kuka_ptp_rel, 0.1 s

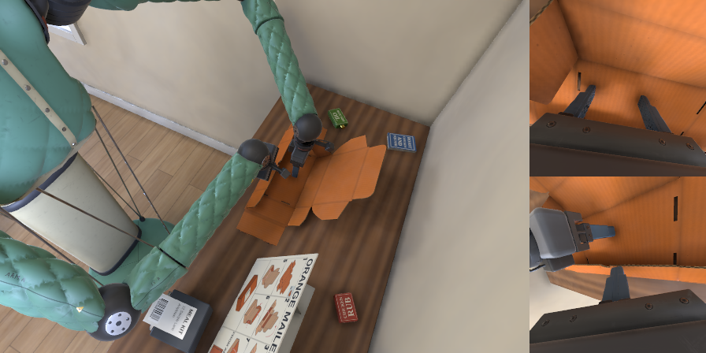R joints 39 -1 -79 91 36 -69 78, 526 407 929, 10 50 -86, 12 -87 -48, 0. L joints 41 70 -75 106 64 -64 43, 592 492 875, 0 0 -100, 7 -100 0, 76. Torso joints 924. Base. Camera 748 -140 1801, -22 48 -85, 88 46 3

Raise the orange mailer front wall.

R: PTP_REL {A1 0.05, A2 0.12, A3 0.06, A4 0.46, A5 0.00, A6 -0.32, A7 0.17}
L: GRIP(76.2)
